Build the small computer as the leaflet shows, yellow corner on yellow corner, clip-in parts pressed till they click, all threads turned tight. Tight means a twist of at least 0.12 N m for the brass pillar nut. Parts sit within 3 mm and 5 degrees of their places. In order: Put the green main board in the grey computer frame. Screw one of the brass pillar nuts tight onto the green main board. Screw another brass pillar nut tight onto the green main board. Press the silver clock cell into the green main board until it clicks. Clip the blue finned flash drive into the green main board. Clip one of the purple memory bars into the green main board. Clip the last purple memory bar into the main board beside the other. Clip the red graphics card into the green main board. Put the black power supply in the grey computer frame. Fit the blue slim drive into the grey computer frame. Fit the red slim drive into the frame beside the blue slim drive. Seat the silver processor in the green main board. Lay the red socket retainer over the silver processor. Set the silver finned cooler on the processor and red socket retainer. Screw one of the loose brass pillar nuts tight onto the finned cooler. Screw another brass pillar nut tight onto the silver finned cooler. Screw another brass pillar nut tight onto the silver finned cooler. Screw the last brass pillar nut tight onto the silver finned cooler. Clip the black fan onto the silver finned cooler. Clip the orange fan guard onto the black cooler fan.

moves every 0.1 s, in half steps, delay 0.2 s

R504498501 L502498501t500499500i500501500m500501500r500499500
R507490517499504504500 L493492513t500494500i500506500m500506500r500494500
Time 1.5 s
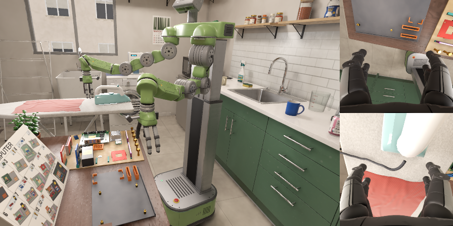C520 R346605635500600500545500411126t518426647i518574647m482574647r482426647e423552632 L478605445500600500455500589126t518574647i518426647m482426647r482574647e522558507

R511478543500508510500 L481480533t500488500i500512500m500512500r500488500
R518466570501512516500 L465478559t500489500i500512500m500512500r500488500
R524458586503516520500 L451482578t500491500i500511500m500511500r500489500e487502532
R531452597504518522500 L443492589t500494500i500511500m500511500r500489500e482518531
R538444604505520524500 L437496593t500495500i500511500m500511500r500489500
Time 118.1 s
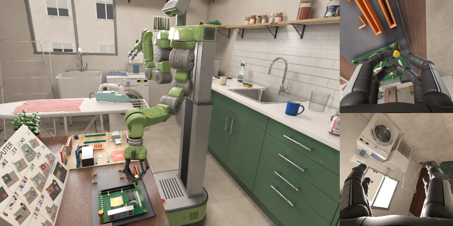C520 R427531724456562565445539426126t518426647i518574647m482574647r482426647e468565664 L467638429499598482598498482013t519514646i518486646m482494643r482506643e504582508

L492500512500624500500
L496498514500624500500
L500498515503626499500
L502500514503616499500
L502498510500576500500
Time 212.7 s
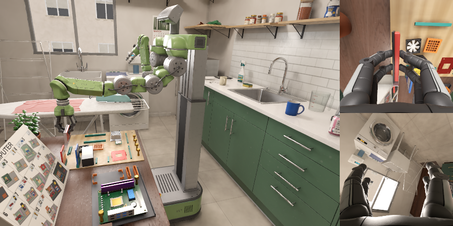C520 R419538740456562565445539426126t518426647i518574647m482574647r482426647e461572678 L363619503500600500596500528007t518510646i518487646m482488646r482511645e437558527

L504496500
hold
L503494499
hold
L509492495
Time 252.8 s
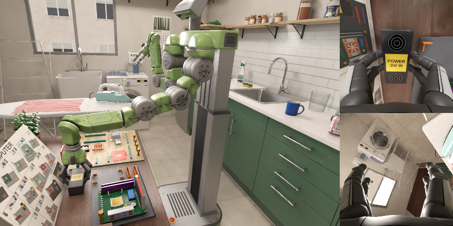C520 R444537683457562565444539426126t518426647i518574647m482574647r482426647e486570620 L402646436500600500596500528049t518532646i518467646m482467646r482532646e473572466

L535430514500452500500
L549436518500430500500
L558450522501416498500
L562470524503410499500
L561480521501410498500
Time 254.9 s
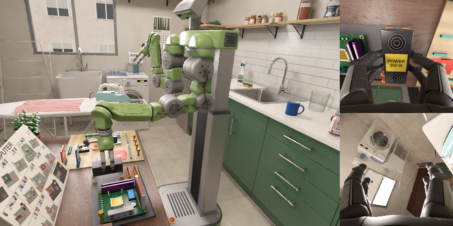C520 R444537683456562565444539426126t518426647i518574647m482574647r482426647e486570620 L433635448501600500466500594049t518532646i518467646m482467646r482532646e503573479

hold
L504508502
L504520502
L504522502
L503516499
hold
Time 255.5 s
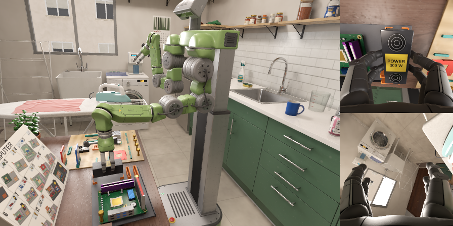C520 R444537683456562565444539426126t518426647i518574647m482574647r482426647e486570620 L433638448501600500466500594049t518532646i518467646m482467646r482532646e503574479

hold
L502496501
hold
hold
hold
hold
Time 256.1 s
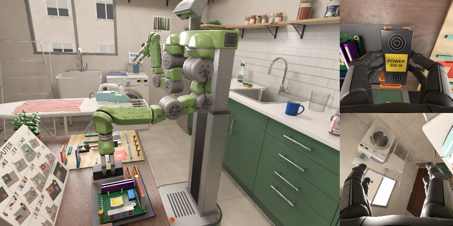C520 R444537683457562565444539426126t518426647i518574647m482574647r482426647e486570620 L433640448501600500466500594049t518532646i518467646m482467646r482532646e503575479

L500500500497500501500
L500504500
L502506501
L503504499
L503506499
L503506499
L502506501
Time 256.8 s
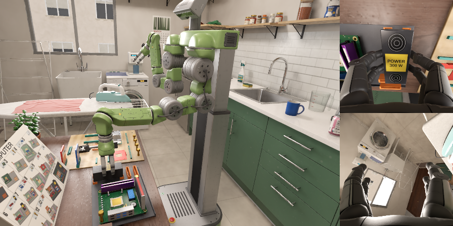C520 R444537683456562565444539426126t518426647i518574647m482574647r482426647e486570620 L433642448500600499466501594049t518532646i518467646m482467646r482532646e503576479

L502504501
L503504499
L503502499
hold
hold
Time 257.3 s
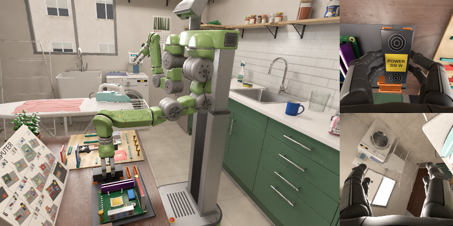C520 R444537683456562565444539426126t518426647i518574647m482574647r482426647e486570620 L433645448500600499466501594049t518532646i518467646m482467646r482532646e503577479

L502502501t500481495i500528492m500528492r500473492
L502500501t500501500i500501500m500501500r500499500
Li500499500m500499500r500501500
Lt500502500i500499500m500499500r500501500
Lt500501500i500499500m500499500r500501500
Lt500502500i500499500m500499500r500502500
L503500499t500505500i500495500m500495500r500506500
Li500495500m500495500
Li500497500m500496500
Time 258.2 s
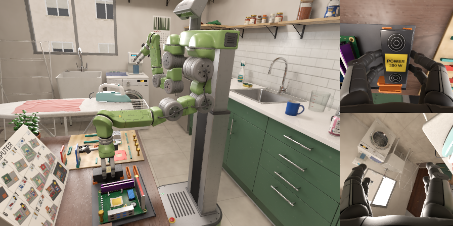C520 R444537683456562565444539426126t518426647i518574647m482574647r482426647e486570620 L433645448500600499466501594056t518536646i518463647m482463647r482535646e503577479

Lt500501501m500499500
hold
hold
L503494499
L503486499
L503476499
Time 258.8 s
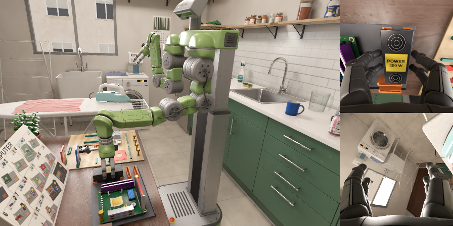C520 R444537683456562565444539426126t518426647i518574647m482574647r482426647e486570620 L433645448500600499466501594064t518540647i518460647m482460647r482540646e503577479

L502466501
L502458501
L502456501
L501466498
L501482498
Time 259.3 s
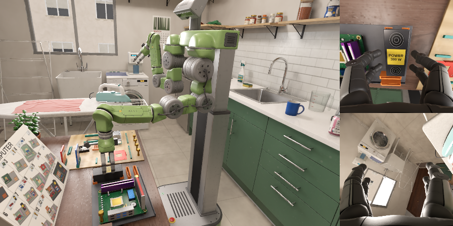C520 R444537683456562565444539426126t518426647i518574647m482574647r482426647e486570620 L433637448500600499466501594064t518540647i518460647m482460647r482540646e504574479

hold
hold
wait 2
L496472505500508500500t500494500i500506500m500506500r500494500
L484446510500520500500t500489500i500511500m500511500r500489500
L460428524500542500500t500488500i500512500m500512500r500488500
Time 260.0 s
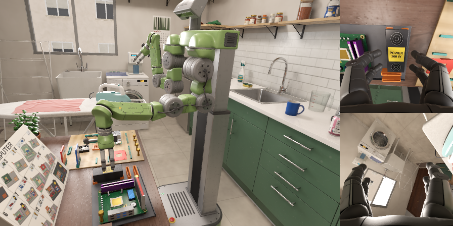C520 R444537683456562565444539426126t518426647i518574647m482574647r482426647e486570620 L433634448500600499466501594064t518540647i518460647m482460647r482540646e503572479

L441430537501562498500t500487500i500512500m500512500r500488500
L425440547501578498500t500487500i500512500m500512500r500488500
L417458550500586500500t500492500i500512500m500512500r500489500
L415472551502590501500t500494500i500505500m500506500r500494500
L417482552502590501500i500505500m500506500r500495500
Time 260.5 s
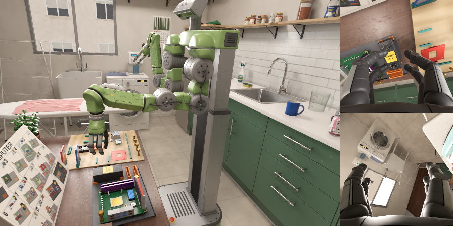C520 R444537683456562565444539426126t518426647i518574647m482574647r482426647e486570620 L419617456501600499516501599028t518520647i518477647m482476647r482523646e490563480

L417490552502588501500t500496499i500505499m500505499r500496499
L417498550502588501500t500488496i500517494m500516494r500485495
L420504549501586503500t500498499i500502499m500503499r500498499
L427514543503578503500t500503501i500498501m500498501r500501501
L451528530501554503500m500493503r500506503
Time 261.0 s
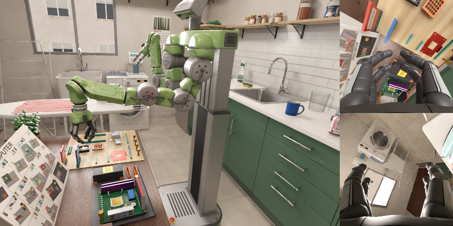C520 R444537683456562565444539426126t518426647i518574647m482574647r482426647e486570620 L396615470502600500582499557005t518510645i518490644m482490644r482511644e470558483

L476538513501526503500i500496502
L497530503501508503500
hold
L503502497
L503500499499500502500
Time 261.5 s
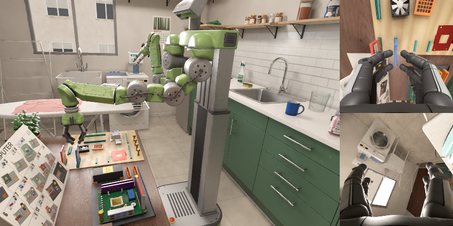C520 R444537683456562565444539426126t518426647i518574647m482574647r482426647e487570620 L387621475501600500596499527016t518516647i518484647m482485647r482516647e464559484

hold
hold
hold
hold
hold
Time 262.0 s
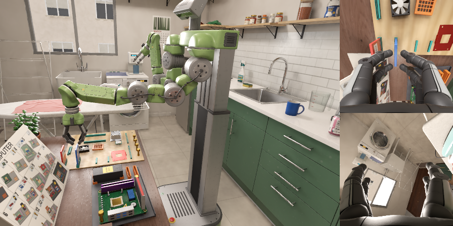C520 R444537683457562565444539426126t518426647i518574647m482574647r482426647e486570620 L387621475500600500596500527016t518516647i518484647m482485647r482516647e464559484

L503500497
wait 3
L503514495502500501500
L502532492
L502540492
L502536496
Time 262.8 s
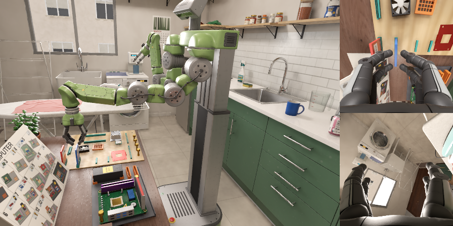C520 R444537683456562565444539426126t518426647i518574647m482574647r482426647e486570620 L387624475500600500596500527016t518516647i518484647m482484647r482516647e464561484

L503526499
L503518499
hold
hold
hold
